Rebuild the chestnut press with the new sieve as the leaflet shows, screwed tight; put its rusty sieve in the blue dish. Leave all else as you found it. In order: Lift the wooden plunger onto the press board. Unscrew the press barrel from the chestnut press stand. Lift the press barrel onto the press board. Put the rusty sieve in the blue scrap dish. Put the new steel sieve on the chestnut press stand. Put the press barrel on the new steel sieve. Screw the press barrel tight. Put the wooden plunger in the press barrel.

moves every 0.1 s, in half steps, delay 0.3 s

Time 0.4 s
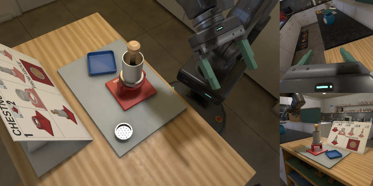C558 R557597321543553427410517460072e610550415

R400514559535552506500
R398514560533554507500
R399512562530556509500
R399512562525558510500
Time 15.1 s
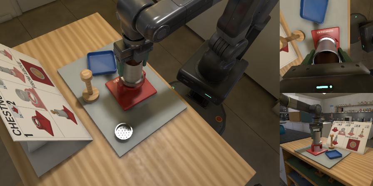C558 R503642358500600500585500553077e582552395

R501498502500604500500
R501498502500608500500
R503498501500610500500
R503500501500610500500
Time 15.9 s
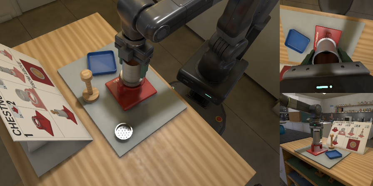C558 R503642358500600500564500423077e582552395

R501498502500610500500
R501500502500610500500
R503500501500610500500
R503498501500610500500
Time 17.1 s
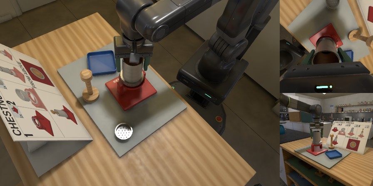C558 R503642358500600500400500495077e582552395

hold
R501498502500500500460
R501498502500500500460
R502500499500500500460
R502500499500498500460
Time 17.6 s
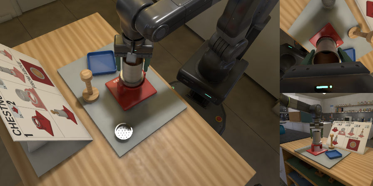C558 R503642358500600500400500498077e582552395

R500500500500498500490
R500500500500500500490
R502500499500490500490
R502500499500472500500
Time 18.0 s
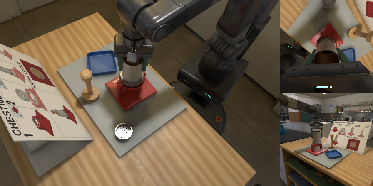C558 R503642358500600500400500497066e582552395

R502500499500450500500
R502500499500428500500
R502500499500410500500
R502500499500396500500
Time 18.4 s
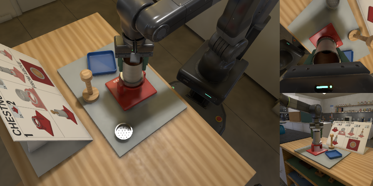C558 R503641358500600500403500477066e582552395

R502500499500388500500
R503500501498386501500
R503500501498386501500
R503500501500386500500
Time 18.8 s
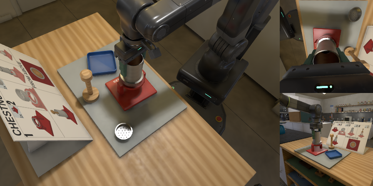C558 R503641358500600500444500417066e582552395

R503500501500384500500
R503500501500384500500
R503500501500386500500
R503500501500386500500
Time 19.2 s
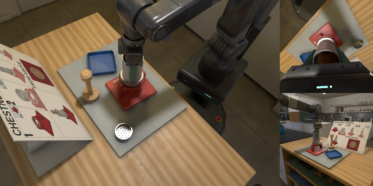C558 R503641358500600500526500403066e582552395

R503500501500386500500
R503500501500386500500
R503500501499384498500
R503500501499384498500
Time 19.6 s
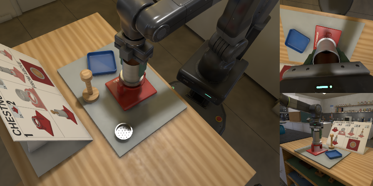C558 R503641358500600500590500456066e582552395

R503500501500386500500
R503500501500386500500
R501500502500394500500
R501500502500408500500
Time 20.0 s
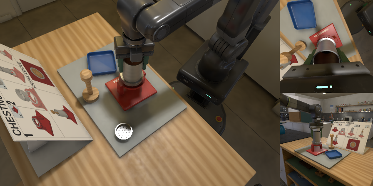C558 R503641358500600500592500539066e583552395

R501500502500428500500
R501500502500450500500
R501500502500470500500
hold
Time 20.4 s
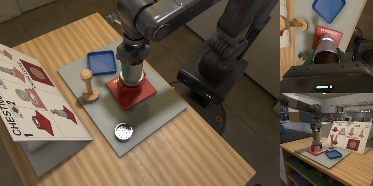C558 R503641358500600500546500589066e583552395

hold
hold
R501500502500500500512
hold
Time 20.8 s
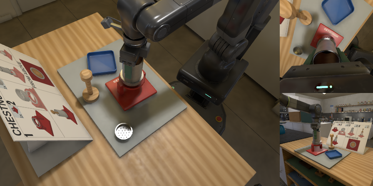C558 R503641358500600500534500594066e583552395

hold
hold
R502498499500518500500
R502498499500548500500
R502500499500576500500
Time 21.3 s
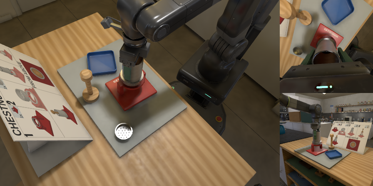C558 R503641358500600500534500594078e583552395

R503500501500598500500
R503498501500608500500
R501498502500610500500
R501498502500610500500
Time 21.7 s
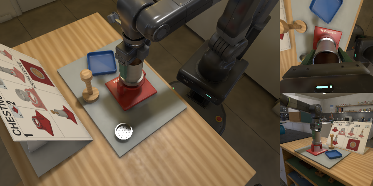C558 R503641358500600500576500565078e583552395

R503500501500610500500
R502498499500610500500
R502498499500610500500
R501500502500612500500
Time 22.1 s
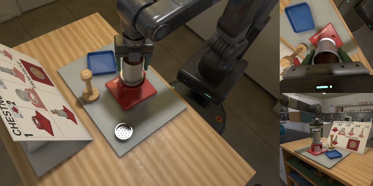C558 R503641358500600500599500488078e583552395

R501500502500612500500
R501498502500610500500
R502498499500610500500
R503498501500610500500
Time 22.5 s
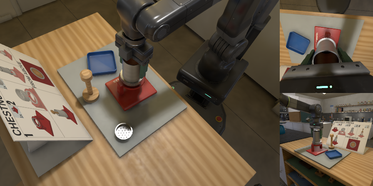C558 R503641358500600500558500418078e583552395

R503500501500610500500
R501500502498608501500
R500498500498604501500
R501498502500586500500
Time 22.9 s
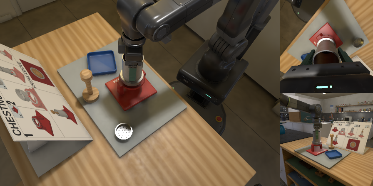C558 R503641358500600500480500402078e583552395

R503500501500560500500
R502500499500532500500
R502498499500512500500
hold
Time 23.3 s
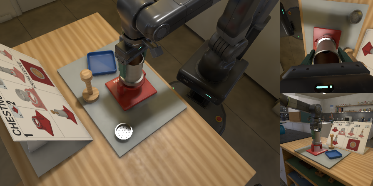C558 R503641358500600500426500433078e583552395

hold
R501498502500500500460
R501500502500500500460
R501500502500500500460
hold
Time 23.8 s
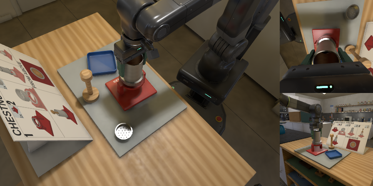C558 R503641358500600500422500437078e583552395

R502498499500500500490
R503498501500500500490
R503498501500496500490
R503496501500480500500
R503496501500460500500
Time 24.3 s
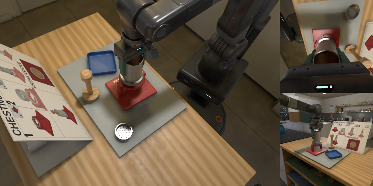C558 R503641358500600500422500437067e583552395

R503494501500438500500
R503492501500420500500
R503492501500404500500
R503492501500392500500
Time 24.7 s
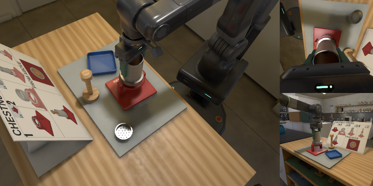C558 R503641358500600500443500418067e583552395

R503492501500386500500
R503492501500384500500
R503492501500386500500
R503492501500386500500
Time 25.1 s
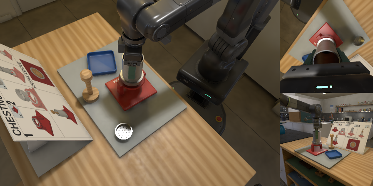C558 R503641358500600500516500401067e583552395

R503492501500386500500
R503492501500386500500
R501492502500384500500
R501492502500384500500
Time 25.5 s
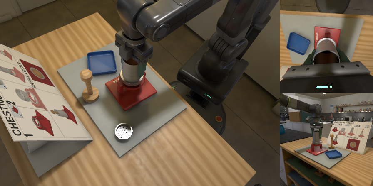C558 R503641358500600500585500448067e583552395

R501492502500386500500
R501492502500386500500
R501492502500386500500
R501492502500386500500
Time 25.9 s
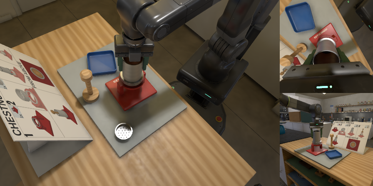C558 R503641358500600500595500530067e583552395

R501492502500384500500
R501492502500388500500
R501492502500400500500
R501492502500416500500
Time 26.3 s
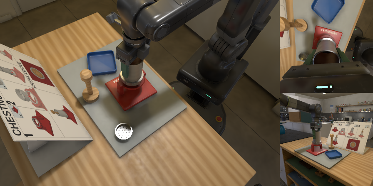C558 R503641358500600500539500592067e583552395

R503496501500440500500
R502498499500460500500
R502498499500480500500
hold
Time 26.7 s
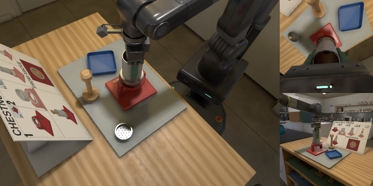C558 R503640358500600500478500598067e583552395

hold
R503478501
R509460499500498500500
R532464487500492500500
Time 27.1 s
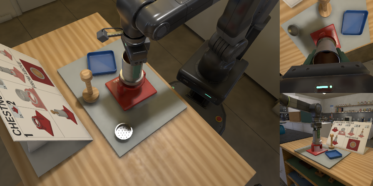C558 R503640358500600500469500595067e583552395

R557478471500484500500
R576500459500478500500
R582516454500476500500
R584528453499474498500
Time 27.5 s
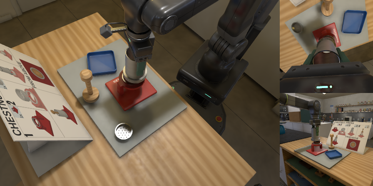C558 R509634355500600500464500593067e588551397

R582534454499474498500
R572548461500476500500
R561564468500482500500
R539576480499490498500
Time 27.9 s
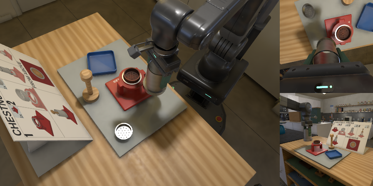C558 R526639345500600500447500584067e595550399

R520576490
R508558497
R503536501
R501518502
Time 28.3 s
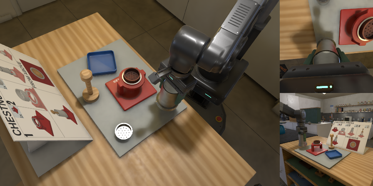C558 R535655340500600500439500579067e594551395

R501508502
R500502500
hold
hold
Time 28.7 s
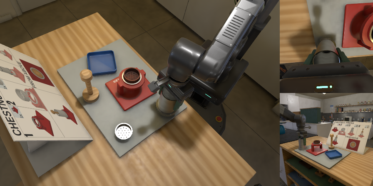C558 R536661339500600500439500579067e592551393

hold
R501498502500500500513
hold
hold
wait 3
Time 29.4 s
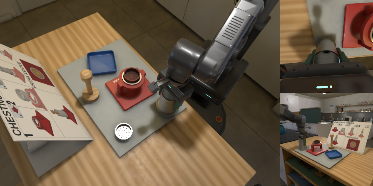C558 R536661339500600500439500579074e592551392

R500486500
R500460500
R499432503
R496412505
R478420514498508508500
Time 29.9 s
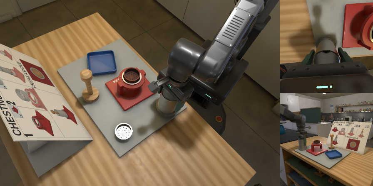C558 R536658339500600500439500579080e593551394

R447454529495524525500
R423484542493538538500
R413498549491542541500
R410502548486542542500
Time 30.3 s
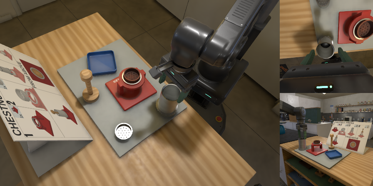C558 R532642341495600499443498582080e598550402

R410502548482540542500
R421502543482534535500
R442502532486526526500
R462502519490516518500
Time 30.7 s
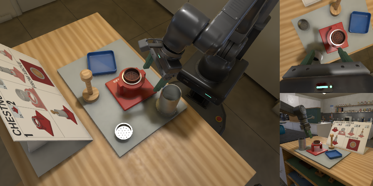C558 R513642351466594497472493596080e600549405

R479502511494510513500
R490500506
hold
hold
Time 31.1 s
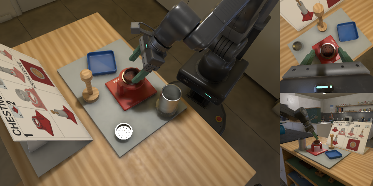C558 R502642357450586495489500599080e599549406

hold
R500518500
R498534501
R497536502
R498526501
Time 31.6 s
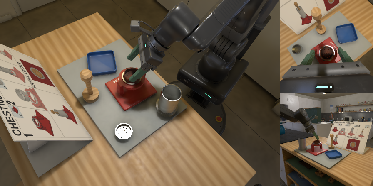C558 R501642358448585495491500600080e599549405

R500516500
R500508500
R501504502
hold
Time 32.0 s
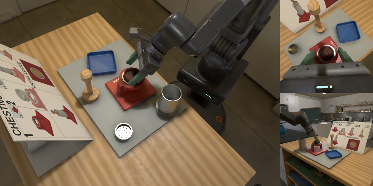C558 R501649358448585495491500600080e596550402

hold
hold
R500498500500500500460
R500498500500500500460
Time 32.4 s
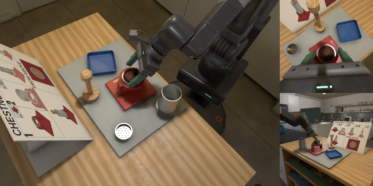C558 R500650358448585495491500600080e595550402

R502498499500500500460
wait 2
R501500502500500500460
R501500502500500500490
R501500502500500500490
R501490502500500500490
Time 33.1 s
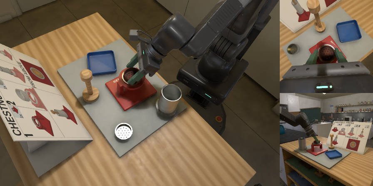C558 R501650358448585495491500600056e595550402

R499472503
R485468514500504500500
R463480535499512498500
R443498553500516500500
R434514561500518500500
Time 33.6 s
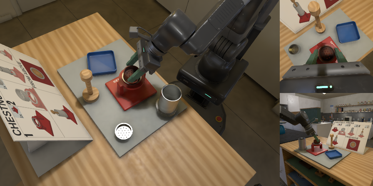C558 R499646359448585496492500600056e597550404

R431524563500520500500
R429528564501522502500
R432530565501522502500
R436530563501520502500
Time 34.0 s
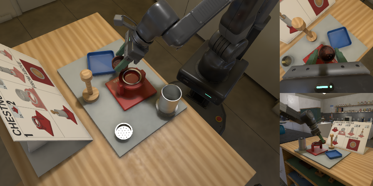C558 R486648372449586502505501600056e589551400

R449530549501516502500
R469528529
R485522514501504502500
R497512507
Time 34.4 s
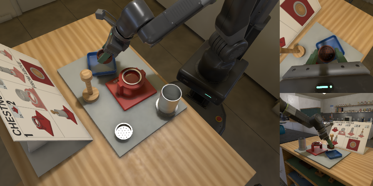C558 R472655384450586510519500598056e576554397

R501506502
hold
hold
hold
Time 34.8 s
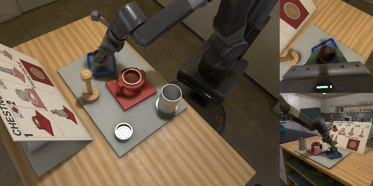C558 R470658386449585511521500598056e573555396

R504520500498498501500
R506540498
R506542498
R504532500
R503518501
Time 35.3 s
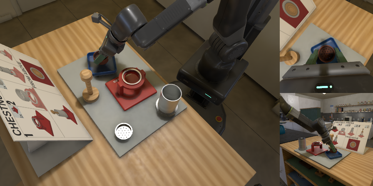C558 R471663386449585510520501598056e570555395

R501508502
R503502501
hold
hold
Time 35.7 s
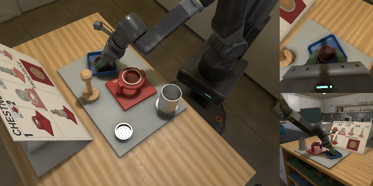C558 R471668386449585510520501598056e567557394

R502502499500500500512
hold
hold
hold
R501498502
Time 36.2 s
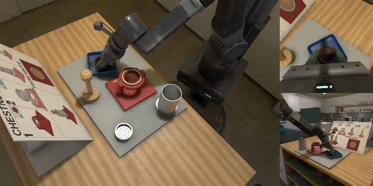C558 R471668386449585510520500598056e567557394

hold
R502484499
R503458498
R509438480500496500500
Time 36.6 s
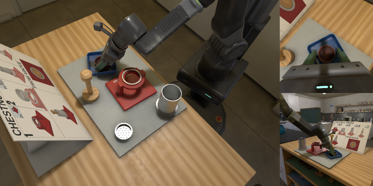C558 R471668386449585510520500598068e567557394

R519432452500490500500
R527448423499484498500
R532470406499480498500
R535488399502478499500
